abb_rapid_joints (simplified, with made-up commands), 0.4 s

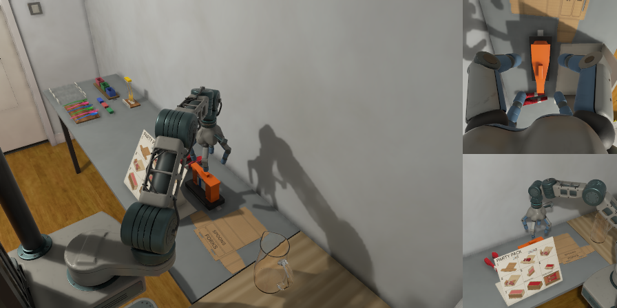R joints 39 -77 44 64 0 72 -97, 576 199 212, 0 0 -100, -70 71 0, 94, tips 0 -57 157, 56 0 157, 0 57 157, -56 0 157. Torso joints 539. Base. Camera -14 -651 1012, 51 62 -60, 79 -62 4
MoveAbsJ [38.9,-77.1,43.7,63.9,0.5,72.4,-96.7], v10, fine, tool0;
g_MoveTo 94.5;
Set_thumb [0.0,-56.7,157.3];
Set_index [56.0,0.0,157.3];
Set_middle [0.0,56.7,157.3];
Set_ring [-56.3,0.0,157.3];
Set_torso [539.2];
Set_base [0.0,0.0,0.0];

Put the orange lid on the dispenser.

MoveAbsJ [41.1,-77.2,40.8,65.5,0.5,74.0,-98.8], v80, fine, tool0;
g_MoveTo 95.5;
Set_thumb [0.0,-57.2,157.2];
Set_index [56.9,0.0,157.3];
Set_middle [0.0,57.8,157.4];
Set_ring [-56.8,0.0,157.3];
